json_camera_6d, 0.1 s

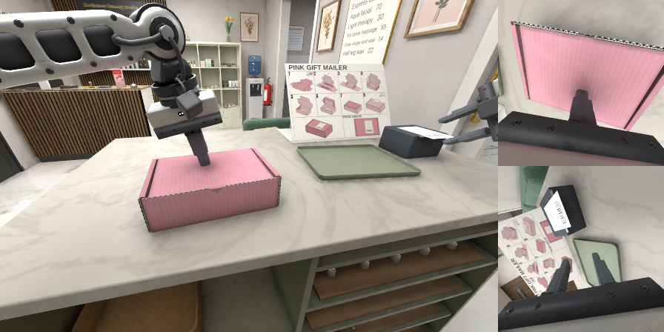R 457 -82 430, -13 21 97, 0 98 -21, 42. L -91 -15 383, 16 78 61, -95 28 -10, 0. Base. Head -12 27. Camera 1122, 0 -89 -45
{"right": {"position": [0.457, -0.082, 0.430], "rotation": [0.991, 0.030, 0.128, -0.002, 0.977, -0.215], "gripper": 0.042}, "left": {"position": [-0.091, -0.015, 0.383], "rotation": [0.250, 0.561, -0.789, -0.954, 0.282, -0.103], "gripper": 0.000}, "base": [0.000, 0.000, 0.000], "head": [-0.202, 0.468]}

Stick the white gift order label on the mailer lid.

{"right": {"position": [0.504, -0.090, 0.449], "rotation": [0.991, -0.025, 0.132, 0.049, 0.982, -0.181], "gripper": 0.042}, "left": {"position": [-0.091, -0.012, 0.385], "rotation": [0.250, 0.558, -0.791, -0.954, 0.280, -0.104], "gripper": 0.000}, "base": [0.000, 0.000, 0.000], "head": [-0.202, 0.468]}
